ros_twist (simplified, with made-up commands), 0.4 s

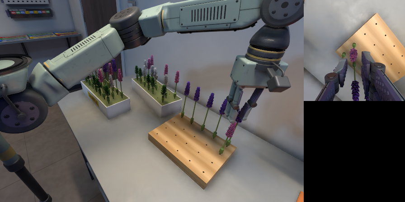R 677 -339 210, 0 0 -100, -78 63 0, 23. Base. Camera 297 -447 461, 51 64 -56, 79 -61 2

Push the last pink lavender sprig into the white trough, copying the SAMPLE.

twist: {linear: {x: 0.000, y: 0.000, z: -0.073}, angular: {x: 0.00, y: 0.00, z: 0.00}}
gripper: {position: 0.023}
cmd_vel: {linear: {x: 0.000, y: 0.000}, angular: {z: 0.000}}
